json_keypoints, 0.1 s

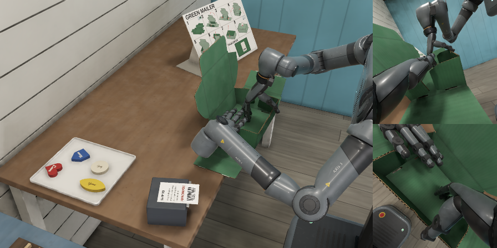R 424 -45 827, -48 -4 -88, 87 8 -48, 96, tips 17 -9 122, 29 106 123, 6 108 124, -18 107 121. L 484 113 804, -22 -50 -83, -13 86 -49, 29, tips 58 -103 74, 34 -144 95, 6 -153 101, -22 -143 99. Base. Camera 220 1181 1682, 31 -74 -60, -92 -39 1
{"right": {"points": [481.7, -39.6, 932.0, 373.5, -49.8, 854.8, 474.6, -40.2, 798.9], "thumb": [17.5, -9.0, 121.8], "index": [29.0, 105.8, 123.3], "middle": [5.6, 107.7, 124.2], "ring": [-18.0, 107.1, 121.3]}, "left": {"points": [510.5, 173.8, 904.2, 480.6, 134.4, 792.2, 487.2, 92.1, 816.0], "thumb": [57.7, -103.0, 73.7], "index": [33.5, -144.4, 94.8], "middle": [5.6, -152.5, 101.1], "ring": [-21.7, -142.9, 99.1]}, "base": [0.0, 0.0, 0.000]}

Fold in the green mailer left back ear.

{"right": {"points": [483.6, -40.0, 923.0, 373.2, -50.4, 849.1, 472.6, -40.5, 790.2], "thumb": [17.2, -8.2, 122.0], "index": [28.7, 105.9, 123.2], "middle": [5.6, 115.9, 123.7], "ring": [-17.8, 107.1, 121.3]}, "left": {"points": [505.0, 174.2, 888.7, 474.0, 135.2, 776.8, 480.7, 92.7, 800.4], "thumb": [57.8, -103.0, 73.7], "index": [33.4, -144.7, 94.8], "middle": [5.6, -153.4, 101.2], "ring": [-21.7, -145.5, 93.0]}}
